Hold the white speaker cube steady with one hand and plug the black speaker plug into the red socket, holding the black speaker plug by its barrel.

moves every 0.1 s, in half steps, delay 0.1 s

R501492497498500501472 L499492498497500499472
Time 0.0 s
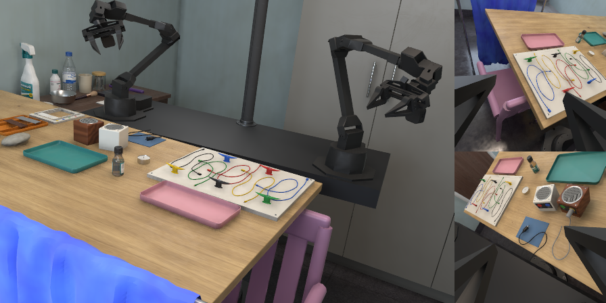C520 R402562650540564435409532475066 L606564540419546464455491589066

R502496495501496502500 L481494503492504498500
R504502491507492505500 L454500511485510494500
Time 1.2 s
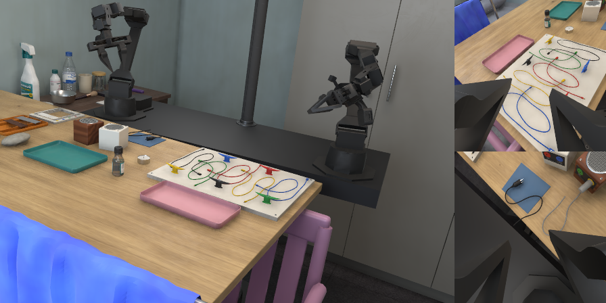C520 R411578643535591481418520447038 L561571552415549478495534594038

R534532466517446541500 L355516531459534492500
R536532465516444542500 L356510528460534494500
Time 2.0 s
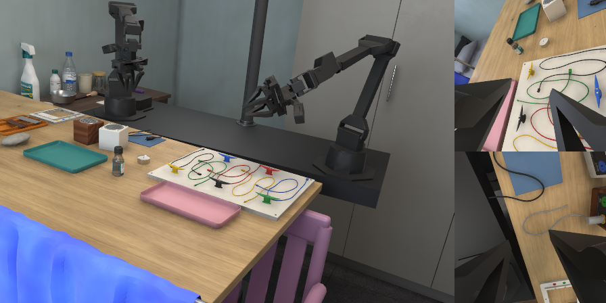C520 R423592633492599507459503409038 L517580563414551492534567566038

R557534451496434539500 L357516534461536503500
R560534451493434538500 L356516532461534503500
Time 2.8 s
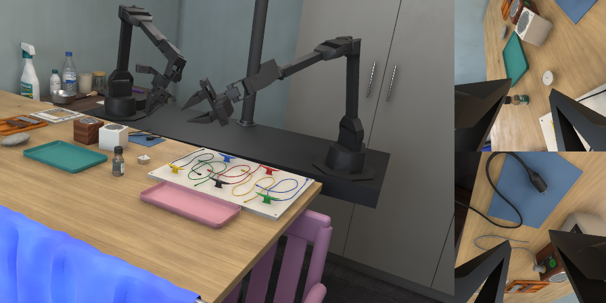C520 R440608621454587483531498405038 L473592573414551506551584515038

R554550478488438529500 L359512542460538510500
R542542484492448523500 L363514540460540510500
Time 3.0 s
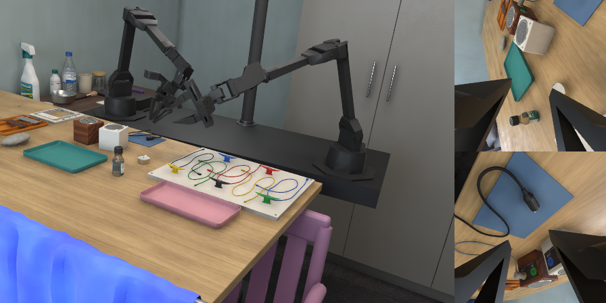C520 R445612619451582471548498412038 L462595577415552509552585502038

R527526490492464515500 L363520538458538511500
R514510492 L367524536459538513500
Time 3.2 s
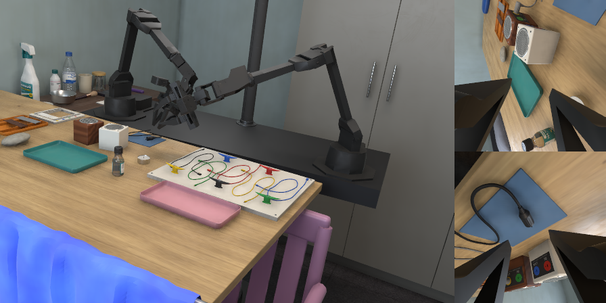C520 R449617618451578462561500421038 L449599580415552514549585484038

L383524532464534513500
R505496497 L407520530470528512500
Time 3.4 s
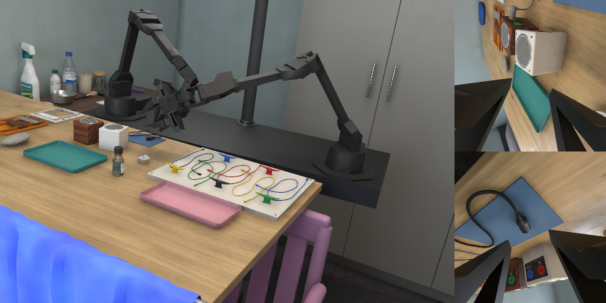C520 R449617617451577460564501423038 L439604583416551517546584471038

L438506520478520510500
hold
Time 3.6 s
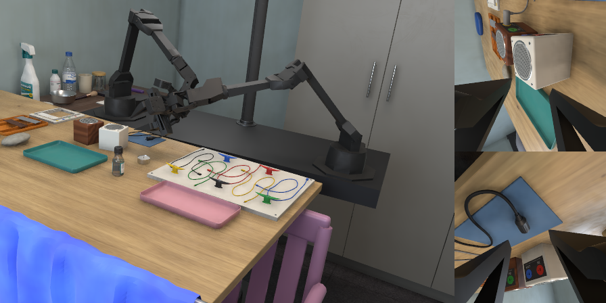C520 R449618617450577459564501423038 L434608585417552519543582463038

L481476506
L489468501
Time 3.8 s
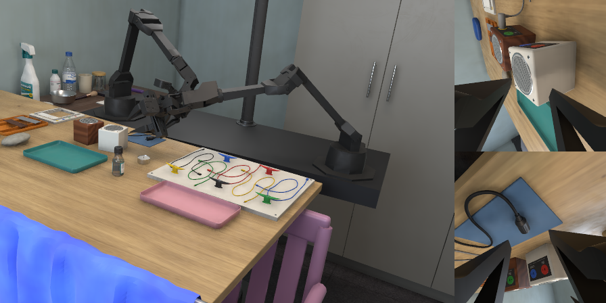C520 R449618617450577459564501423038 L432609585417552520542582461038

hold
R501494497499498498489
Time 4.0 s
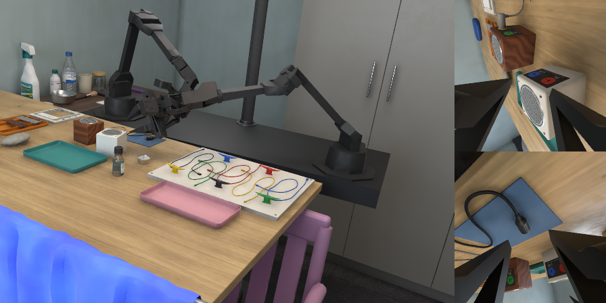C520 R449618617450577459564501423038 L432609585417552520542582460038

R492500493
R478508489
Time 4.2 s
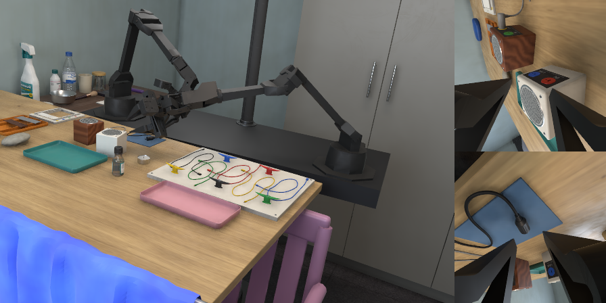C520 R449618617451577459564501423027 L432609585417552520542582460038

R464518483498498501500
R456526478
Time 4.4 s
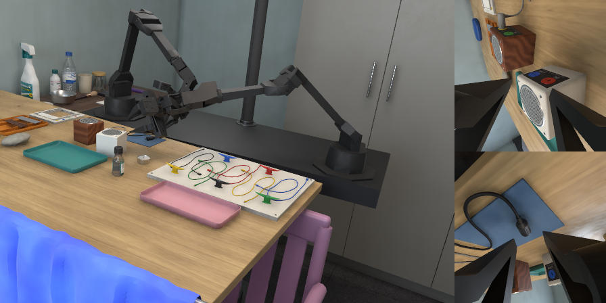C520 R447620617451577459565501424027 L432609585417552520542582460038

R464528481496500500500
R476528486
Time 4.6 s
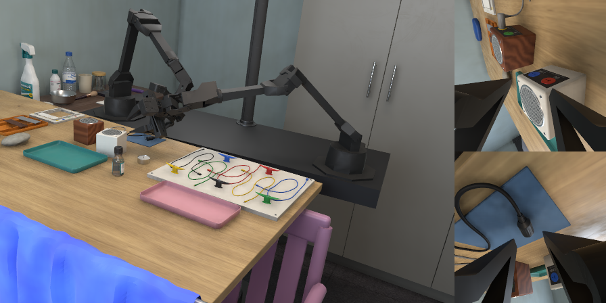C520 R444622615451577459565501424027 L432609585417552520542582460038

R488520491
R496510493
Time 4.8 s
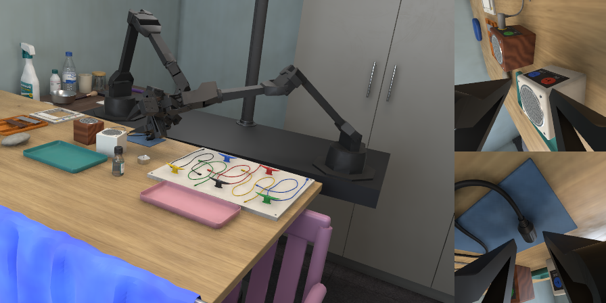C520 R443624615451577459565501424027 L432609585417552520542582460038

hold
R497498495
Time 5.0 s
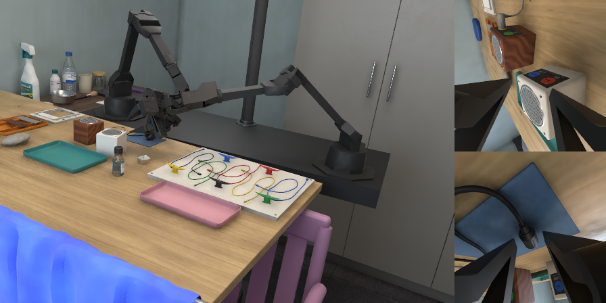C520 R443626615451577459565501424027 L432609585417552520542582460038

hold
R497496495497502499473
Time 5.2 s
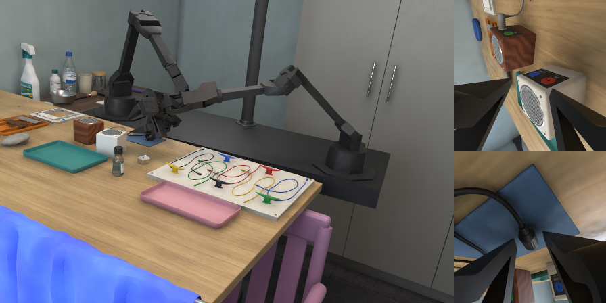C520 R443626615451577458565501424027 L432609585417552520542582460038

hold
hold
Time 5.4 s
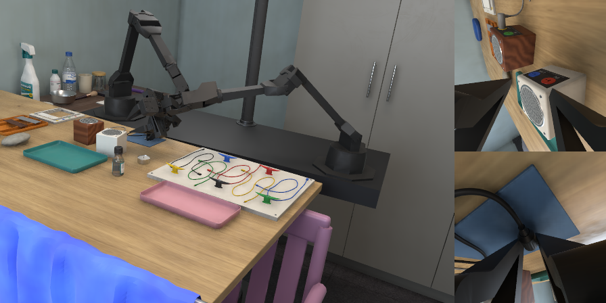C520 R443626615451576458565500424012 L432609585417552520542582460038

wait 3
R496474488499496498500 L493462483498498508497
R495452482498488496500 L496456463497496506497
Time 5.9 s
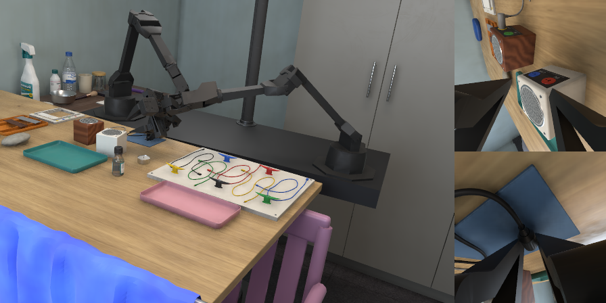C520 R443626615451576458565501424012 L432609585417552520542582460037

R489432467497476495500 L495456437495492507500
R486422453496466493500 L495462414495490507500
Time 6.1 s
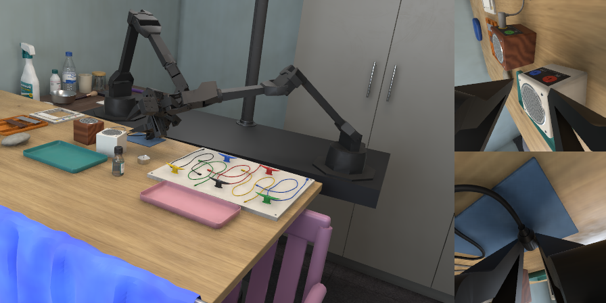C520 R443623613453577457570502428012 L432608583417552519542581459035

R477430440494458494500 L483484414492488507500
R468440433494454494500 L474502430492488507500
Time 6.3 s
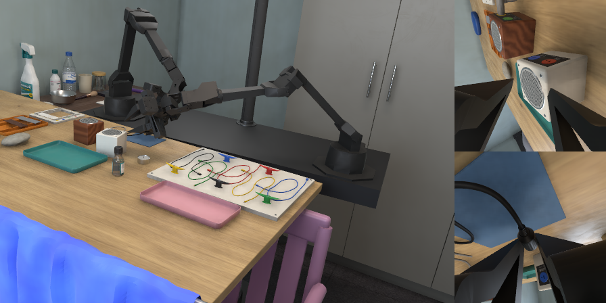C520 R441618609459578452577502437012 L432608576416552516543581460035

R459454429494454497500 L470510462492490507500
R456464426494454497500 L472510490
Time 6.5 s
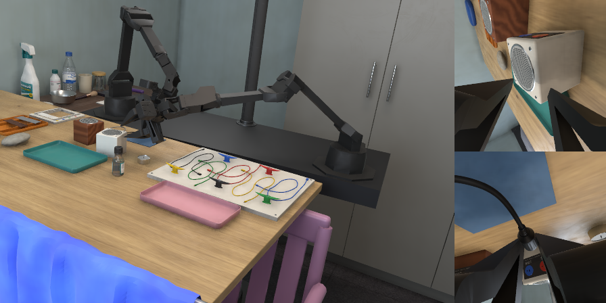C520 R439616605465578448583501445012 L430611572416553513544580460035

R450474429492454498500 L482520505496498502500
R450482436490456499500 L493536513498502496494
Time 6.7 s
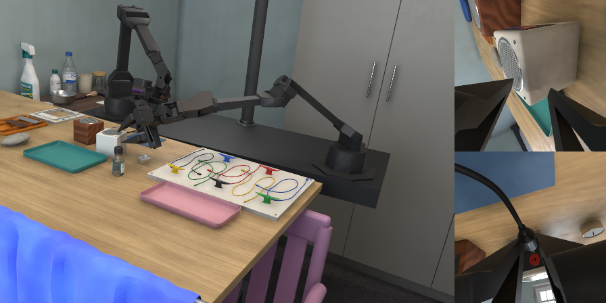C520 R435615599474578443591501459012 L429615570416553511545580460036

R454484452490462499500 L502554517499504489500
R462484468490470499500 L512584518499506482500
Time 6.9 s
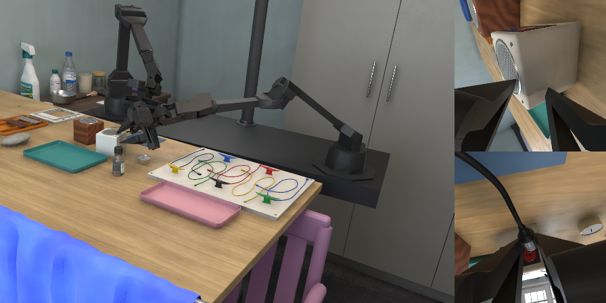C520 R432616595479577440595501467012 L428615571415552510544580460030

R476480481 L517590518
hold
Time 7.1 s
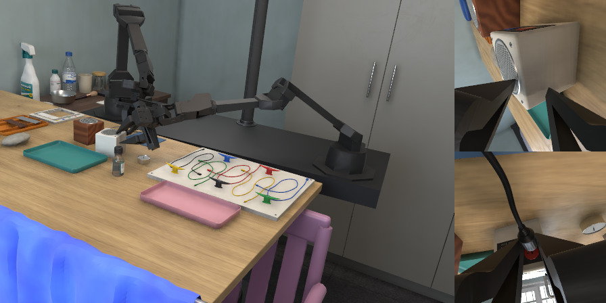C520 R428616593484577438597501476012 L428615570416553510545580459031

hold
hold
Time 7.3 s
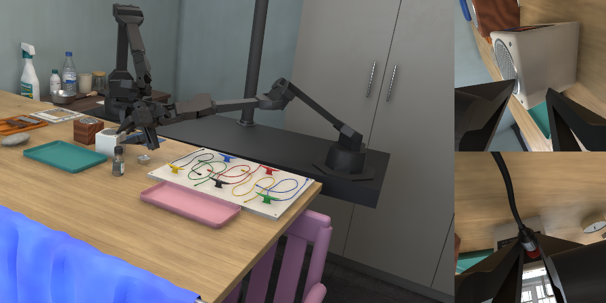C520 R428616593485577438597500477012 L428615570415552510545580460031

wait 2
R501480486
R502484478
R501484472
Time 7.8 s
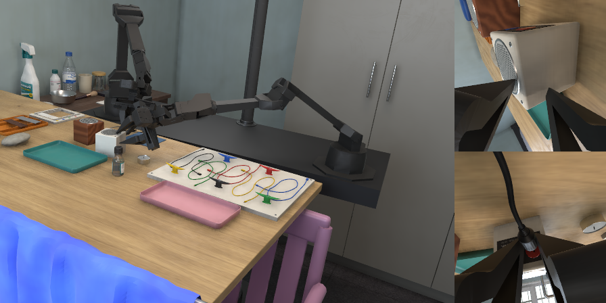C520 R428616592485577437597500477012 L428615570415552510545580460031

R498486471495502498500
R497484474
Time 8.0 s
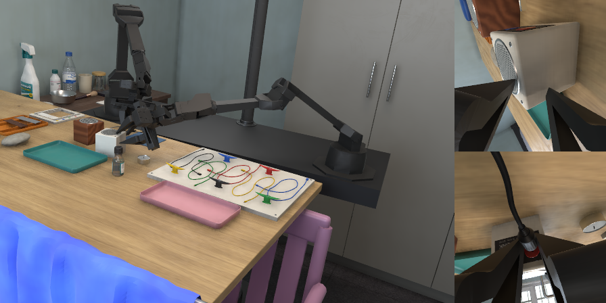C520 R428616591485576437597500477012 L428615570415552510545580460031

R499484478
hold
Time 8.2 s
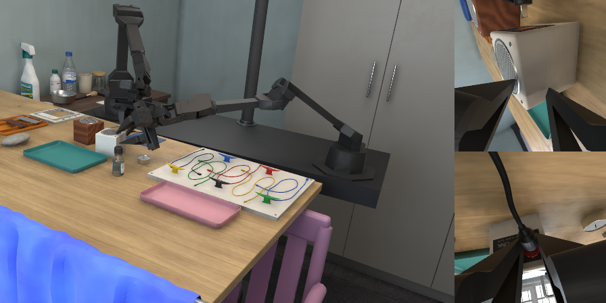C520 R428617590485576437597500477012 L428615570415552510545580460031

hold
hold
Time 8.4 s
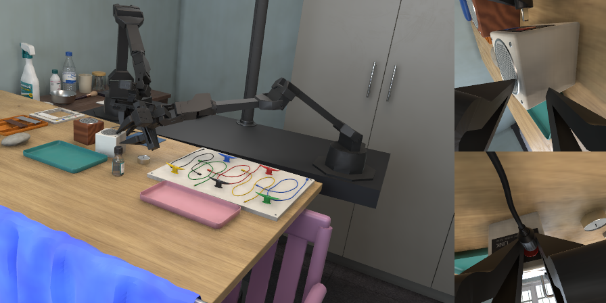C520 R428617590485576437597500477012 L428615570415552510545580460031

R496484484 L518588516501506481492
R494484481 L517586511
R493484479 L516586509
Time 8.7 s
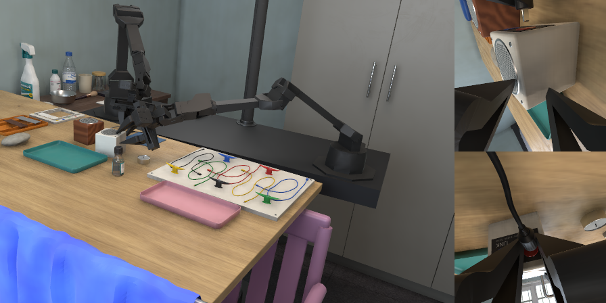C520 R428617590485576437597500477012 L428615570415552510545580460031

R494484481
R497484481 L520590507500504479500
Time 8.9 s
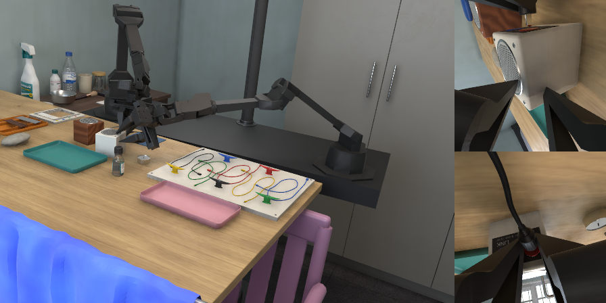C520 R427617589484576437597501476012 L428614571415552511544580460026

hold
R496482480
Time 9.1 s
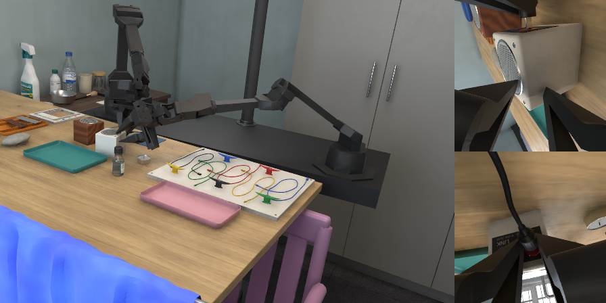C520 R427617589485576437597500477012 L428614571415552511544580460026

R494480481 L518590508499504482507
R494480481
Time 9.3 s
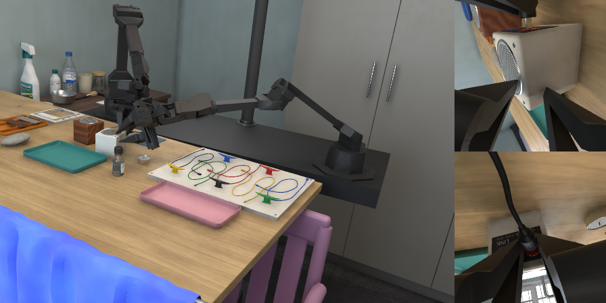C520 R427617588485576437597501477012 L428614571416552511545580461027

hold
hold
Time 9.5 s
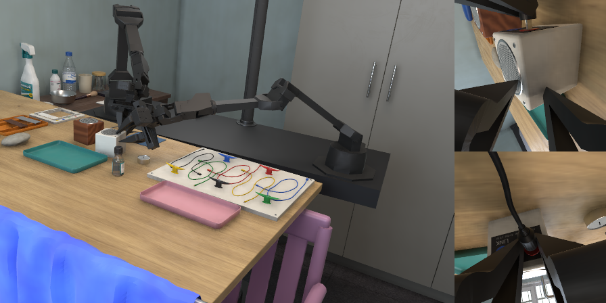C520 R426617588485577438597500477012 L428614571415552511545580461026

R495480482
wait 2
R493478479493502499500 L523620538500510475505
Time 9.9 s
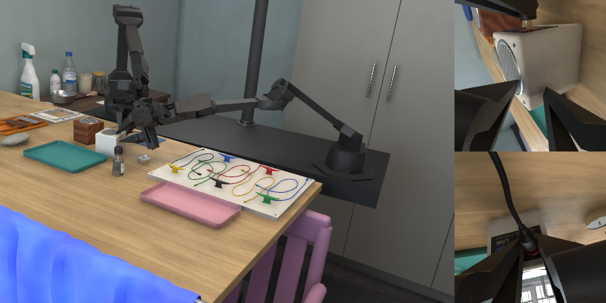C520 R426617588485577438597500477012 L428614571415552511545580461026

R488476474 L528646569502516470500
R483474468 L531658595502522465500
